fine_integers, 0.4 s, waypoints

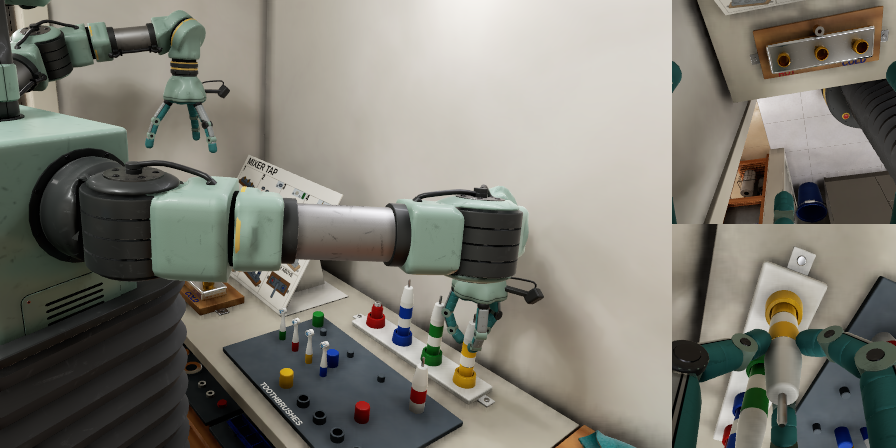R 546 -456 102, 1 -1 -100, -87 50 -1, 20, tips 0 -19 146, 16 9 145, -15 9 146. L 576 271 338, 0 0 -100, 0 -100 0, 142, tips 0 82 147, 71 -41 147, -71 -41 147. Base. Camera -285 -644 593, 81 47 -34, 52 -85 7
54624,-45602,10151,-15688,27197,-178,1983,0,-1861,14575,1553,907,14543,-1487,855,14553,57571,27076,33820,31416,4,-25,14210,0,8199,14658,7108,-4105,14653,-7109,-4104,14653,0,0,0

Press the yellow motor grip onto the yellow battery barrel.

54554,-45517,7987,-15693,27201,-183,2726,0,1448,12197,-2323,-1293,10946,2354,-1388,10975,57506,27218,33807,31403,3,-41,14210,0,8202,14656,7109,-4105,14652,-7109,-4104,14653,18,16,3
